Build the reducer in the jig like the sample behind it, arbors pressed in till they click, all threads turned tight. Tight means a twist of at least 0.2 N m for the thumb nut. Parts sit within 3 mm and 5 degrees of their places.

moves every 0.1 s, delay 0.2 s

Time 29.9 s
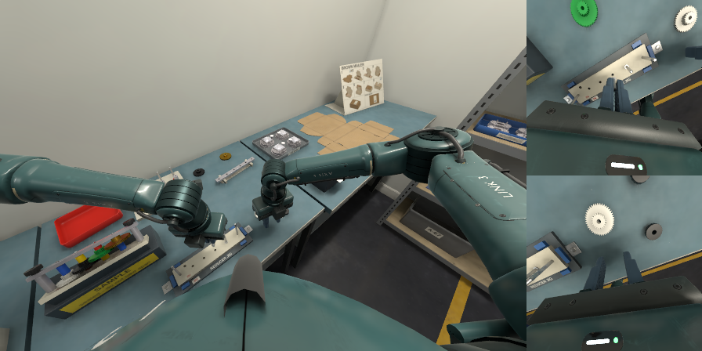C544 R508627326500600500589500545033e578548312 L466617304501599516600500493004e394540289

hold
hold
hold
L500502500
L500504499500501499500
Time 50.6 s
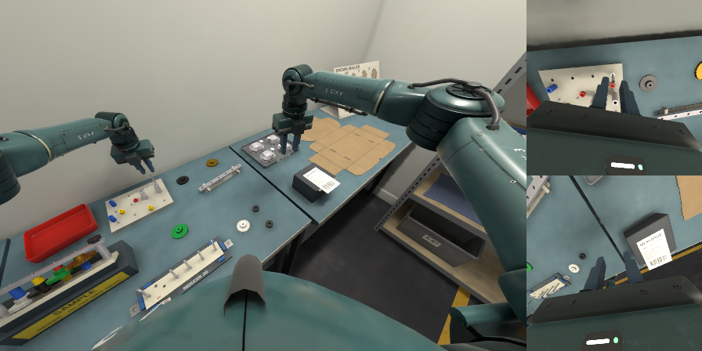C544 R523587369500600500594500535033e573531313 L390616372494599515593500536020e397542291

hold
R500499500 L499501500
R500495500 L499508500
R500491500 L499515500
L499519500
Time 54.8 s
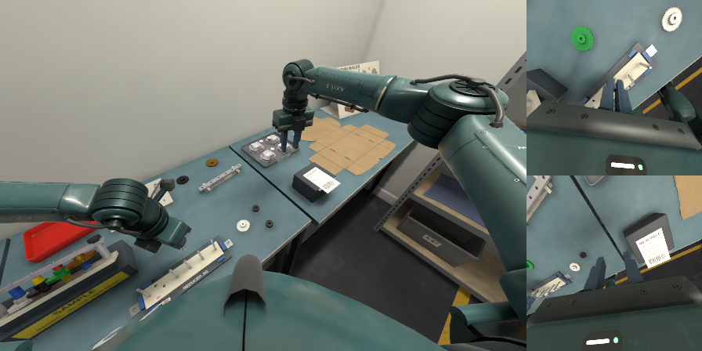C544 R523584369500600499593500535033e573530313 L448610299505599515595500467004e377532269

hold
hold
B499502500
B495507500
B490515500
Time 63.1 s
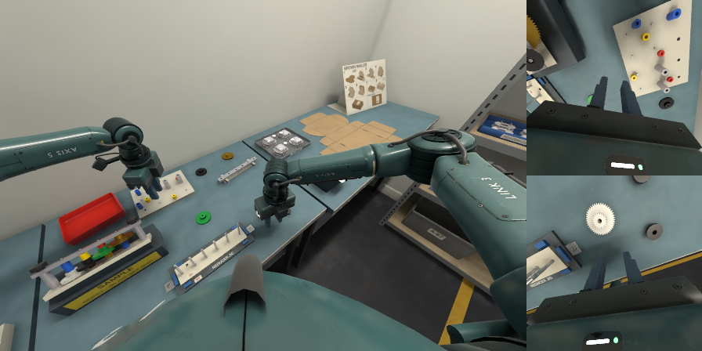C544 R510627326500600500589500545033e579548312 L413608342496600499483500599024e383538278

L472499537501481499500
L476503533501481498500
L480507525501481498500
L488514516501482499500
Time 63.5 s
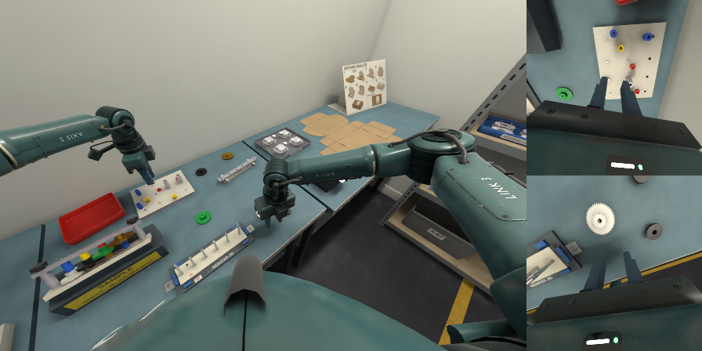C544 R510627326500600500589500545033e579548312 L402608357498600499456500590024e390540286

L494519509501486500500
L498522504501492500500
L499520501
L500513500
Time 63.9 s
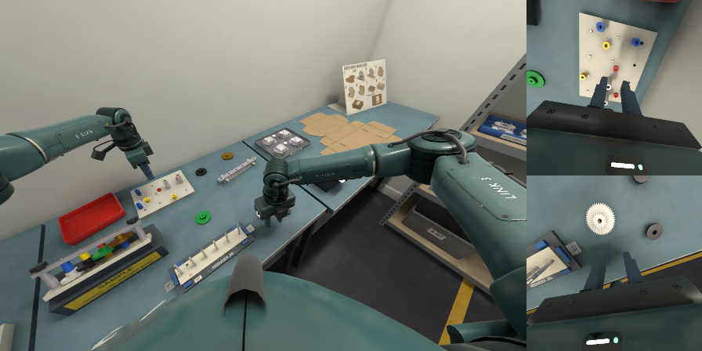C544 R510627326500600500589500545033e579548312 L397614363500600499437501577024e395544290

hold
hold
hold
L500513500
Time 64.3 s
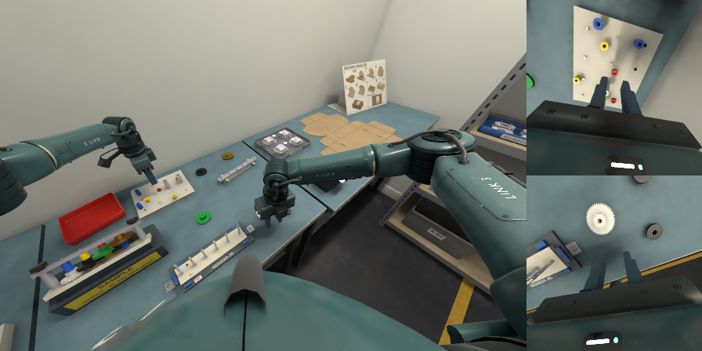C544 R510627326500600500589500545033e579548312 L397619363500600500436500577024e395546290

L500525500500500501500
L500531500
L499527501
L500518500
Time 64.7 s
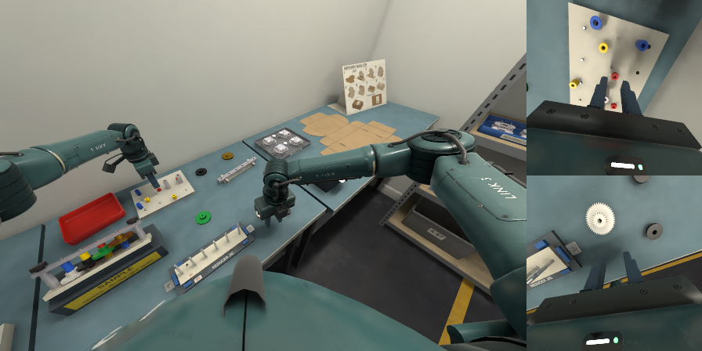C544 R510627326500600500589500545033e579548312 L397627363499600500436500577024e398550291

L500510500
hold
hold
hold
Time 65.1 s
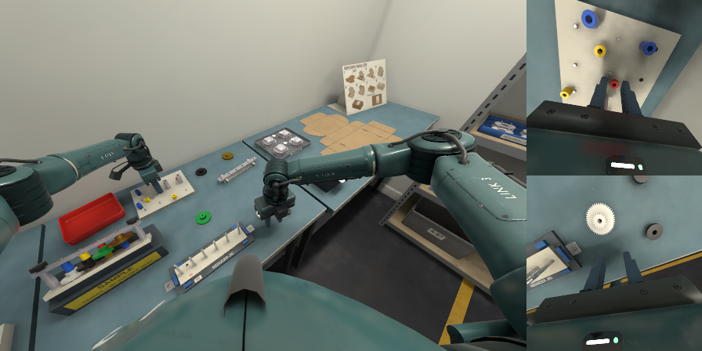C544 R510627326500600500589500545033e579548312 L397632363499600500436500577024e400553292

L500500500500499500475
hold
L500500500
hold
hold
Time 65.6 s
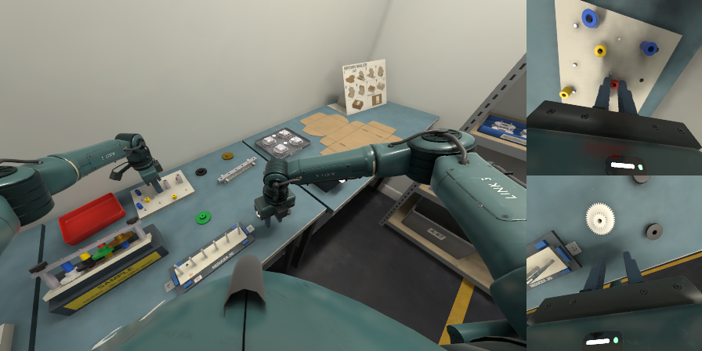C544 R510627326500600500589500545033e579548312 L397632363499600500435500576014e400553292

hold
L501494499500502500500
L504484496500505500500
L512476487500508500500
L523474475500510500500e471477480
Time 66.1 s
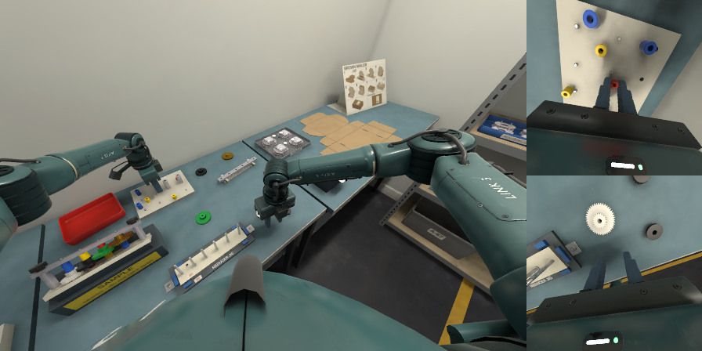C544 R510627326500600500589500545033e579548312 L398629362499600500438500578014e398551291

L532476466500511500500e471477477
L536480462500510500500
L537482461499510500500
L537483460499511499500
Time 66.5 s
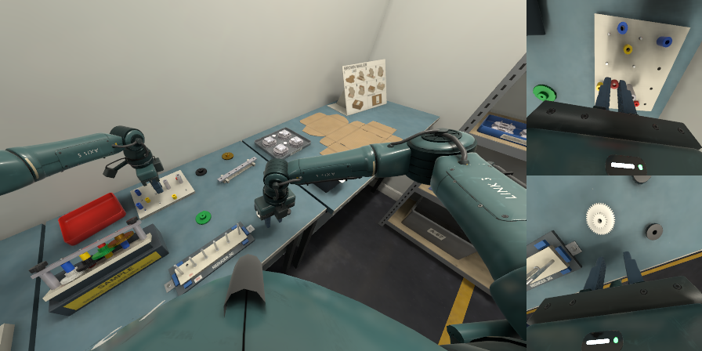C544 R510627326500600500589500545033e579548312 L410619350499600501450499587014e386543282

L537483460499512499500
L537484461499512500500
L537484462499511500500
L537483462499511500500
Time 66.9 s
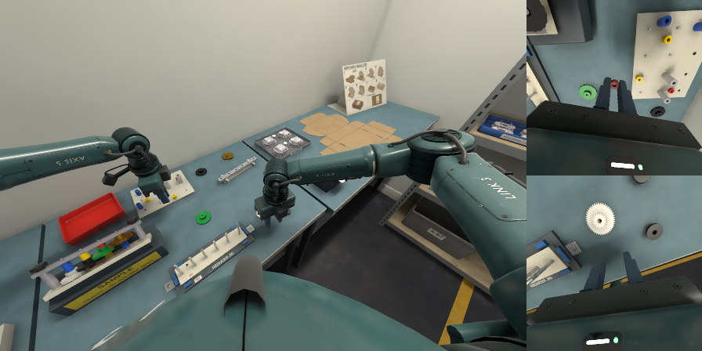C544 R510627326500600500589500545033e579549312 L425612334499600500465499594014e381539276

L537483461499511500500
L538484461500512499500e502491502
L538484461500511499500
L537484461499510500500
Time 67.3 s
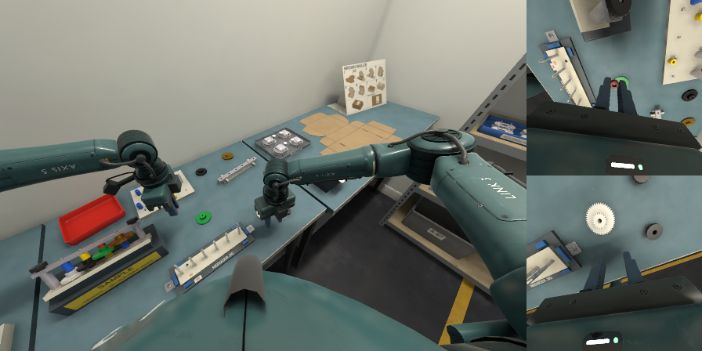C544 R510627326500600500589500545033e579548312 L441605318500600501480499598014e381536275

R500500500 L536488462499511500500
L536495463499513500500
L528510472499512500500
L514530486500508500500
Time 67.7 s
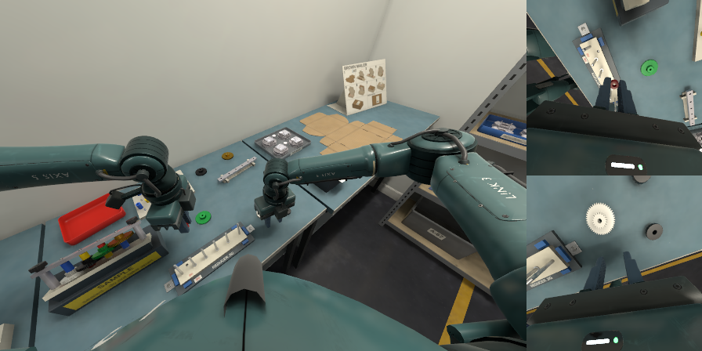C544 R510627326500600500589500545033e579548312 L456600302500600500497500600014e385534280

L504538496e505516506
L500532500500501499500
L500518501
L500507500
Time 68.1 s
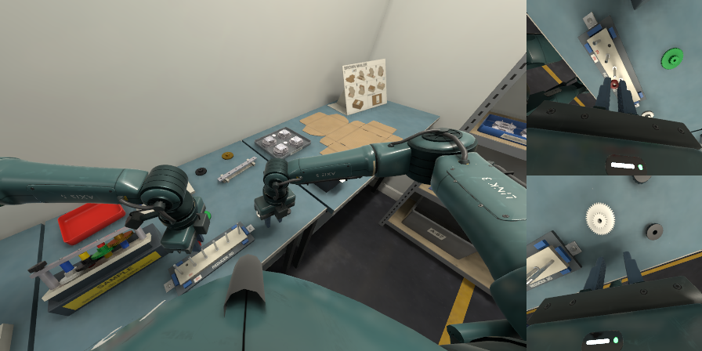C544 R510626326500600500589500545033e579548312 L460612298500600500504500600014e388539284

hold
L500500500
hold
L500502500
L500505500
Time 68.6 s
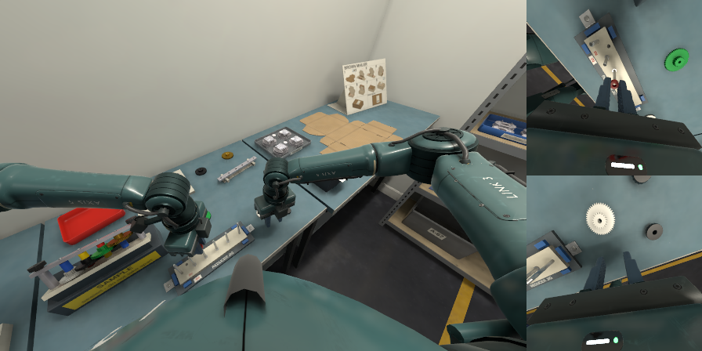C544 R510626326500600500589500545033e579548312 L460614298500600500504500600014e388540284

L499506501500504500500
L499505501500510500500
L500503500500515500500
L500503500500516500500
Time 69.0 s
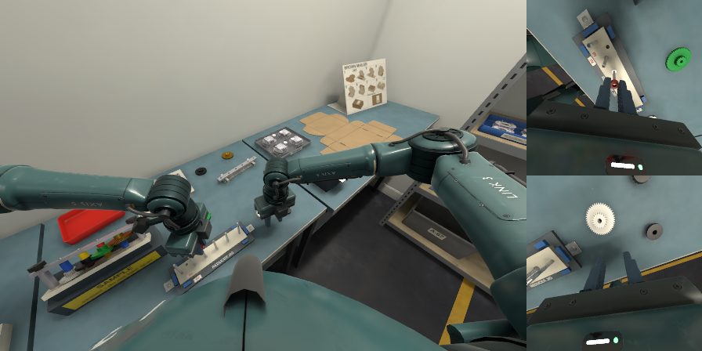C544 R510626326500600500589500545033e579548312 L459616298500600500511500599014e388541284

L500503500500516500500
L500504500500516500500
L500503500500513500500
L500501500499507500500
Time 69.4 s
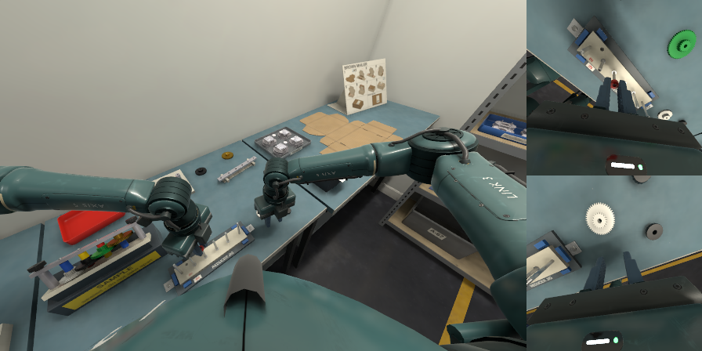C544 R510626326500600500589500545033e579548312 L459617298500600500534500594014e389541284

L500500500
L500500500500500500500
hold
hold
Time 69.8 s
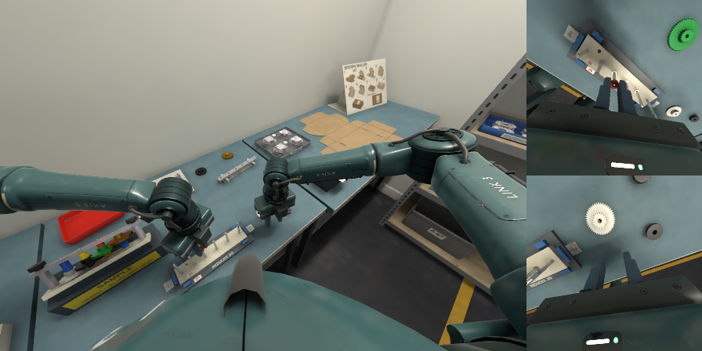C544 R510626326500600500589500545033e579548312 L459617298500600499539500592014e389541284

R496492506 L500511500
R492484512 L500521500
R487475519 L500525500
R485471524501500500500 L500522500
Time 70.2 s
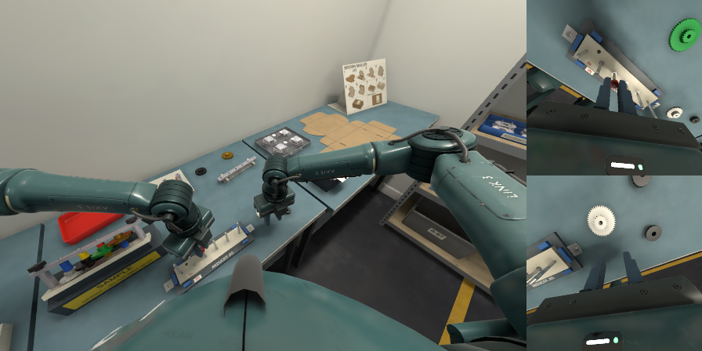C544 R508623328500600499589500545033e578547312 L459622298500600499539500592014e389543285

R483479525 L500516500
R485494523 L500509500500500500510
R490515514500500501500 L500502501500500500507
R496528505 L500496500e501494501
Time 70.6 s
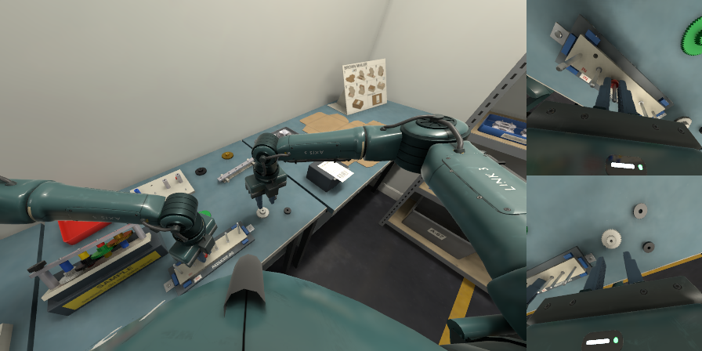C544 R502615338500600500589500545033e571543314 L459629298500600499539500592019e390547285

R500529500 L500484500
R500520500 L500472500
R500510500 L498462503500503500500
R500503500 L494459507500507500505
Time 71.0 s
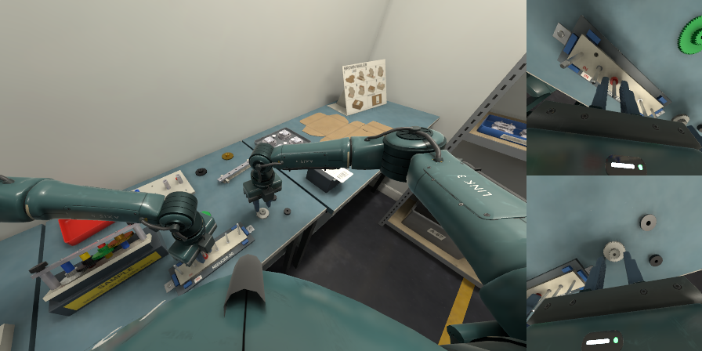C544 R501627339499600500589501545033e568550314 L459624298500600500539500592021e390544285

L484468520500511500500
L473480533500513500500
L467490542499514500500
L466495545499513500500
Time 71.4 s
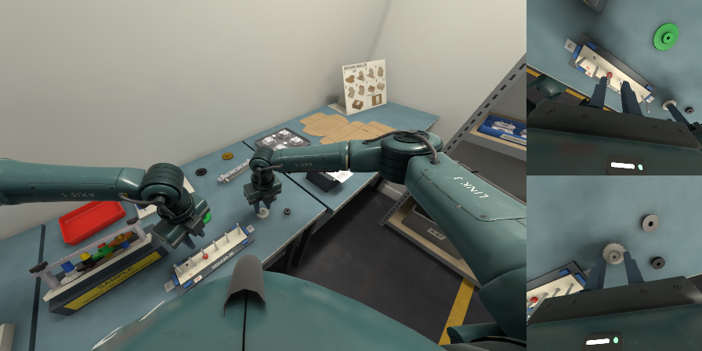C544 R501627339499600500589501545033e568550314 L453610306500600500552500586026e385537280

L466498545500514501500e498495497
L465498545501514501500
L465498545501515500500
L465498545500514500500
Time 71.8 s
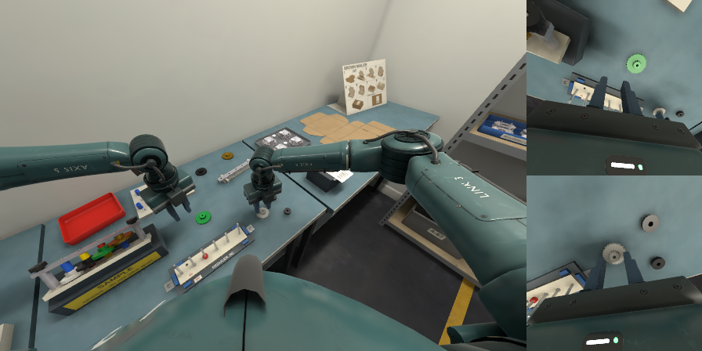C544 R501627339499600500589501545033e568550314 L439608325500600499567501574026e383534278

L465499544500514500500
L466500544500513500500
L468506541500514500500
L472514536501515501500
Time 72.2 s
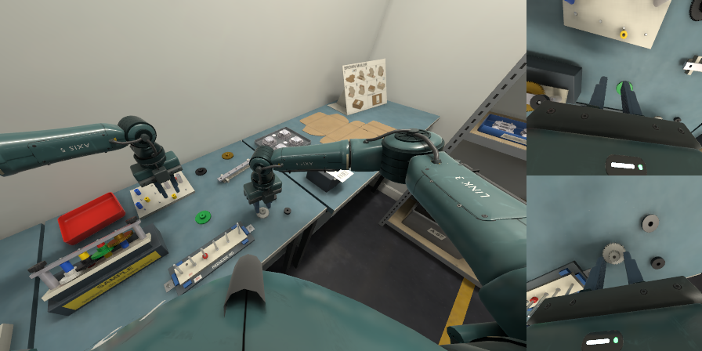C544 R501627339499600500589501545033e568550314 L424608343500600499580500560026e386536281

L483527523501512501500
L493538509501507501500
L499537501e507513506
L500527500
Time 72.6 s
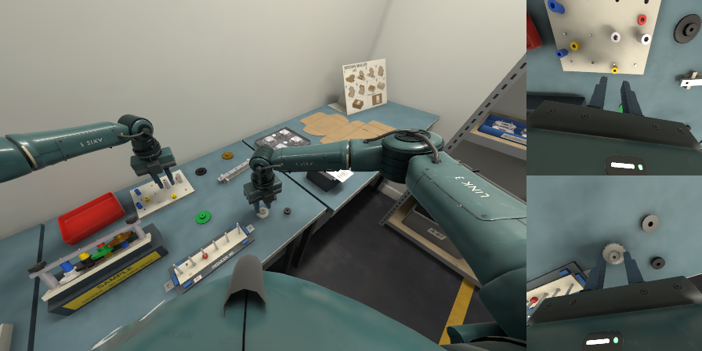C544 R501627339499600500589501545033e568550314 L416618353500600499589501546026e391541286

L501513500
L500505500500500500500
L500500500
hold
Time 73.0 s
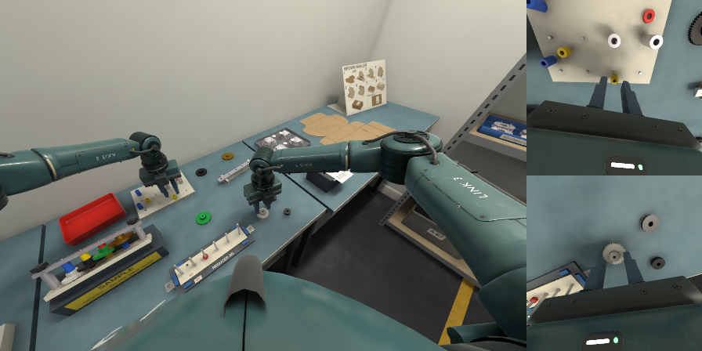C544 R501628339499600500589501545033e568550314 L416626353499600500589501545026e392545287

R500501500
R501506499500500499500
R501512499
R500512499
R500508500
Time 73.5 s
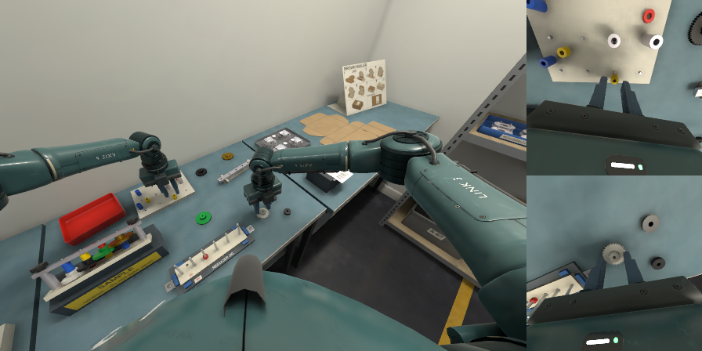C544 R501629339500600500589500545033e567551314 L416626353499600500589501545026e392545287

hold
R500501500
R500500500500500500467
hold
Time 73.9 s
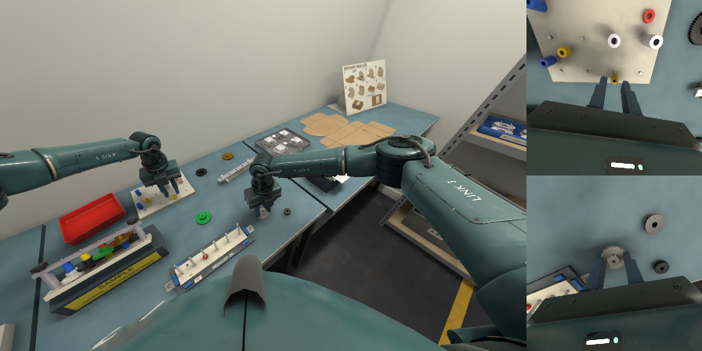C544 R501632339500600500589500545033e567553313 L416626353499600500589501545026e392545287

hold
hold
hold
hold
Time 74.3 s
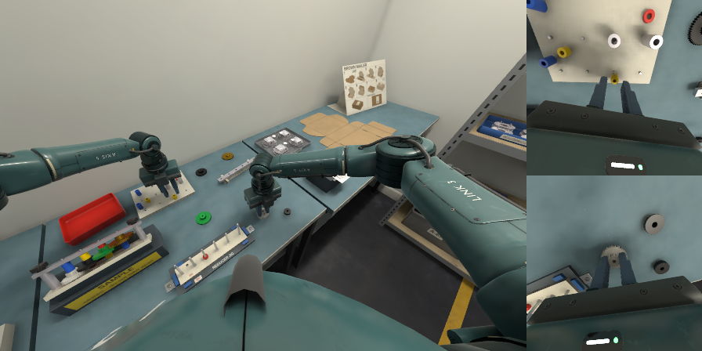C544 R501632339500600500589500545018e567553313 L416626353499600500589501545026e392545287

R499498500
R500488500
R499475499
R495463495500501500500
R489459489500502500500
